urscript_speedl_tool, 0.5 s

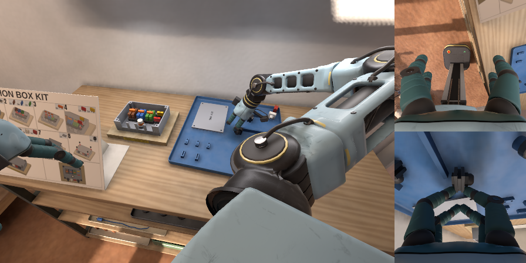R 148 498 537, -30 94 17, -50 0 -87, 10, tips 19 -14 130, 19 12 130, -19 5 128, -19 -5 128. L -280 277 145, 0 100 0, 51 0 86, 112, tips 19 66 131, 19 -66 131, -19 -66 131, -19 66 131. Base. Head -59 45. Camera 543, 0 71 70, 100 0 0

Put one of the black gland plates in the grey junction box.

speedl(in_tool([-0.138, 0.067, -0.097, -0.05, 0.01, -0.10]), a=5) # right
rq_move(255) # right
set_thumb([-0.002, 0.011, -0.008]) # right
set_index([0.000, -0.012, -0.011]) # right
set_middle([0.000, -0.013, -0.010]) # right
set_ring([0.000, 0.013, -0.010]) # right
speedl(in_tool([-0.001, 0.000, 0.000, 0.00, 0.00, 0.00]), a=5) # left
rq_move(0) # left
set_thumb([0.000, 0.000, 0.000]) # left
set_index([0.000, 0.000, 0.000]) # left
set_middle([0.000, 0.000, 0.000]) # left
set_ring([0.000, 0.000, 0.000]) # left
set_base([0.000, 0.000, 0.000])
set_head([0.00, 0.00])
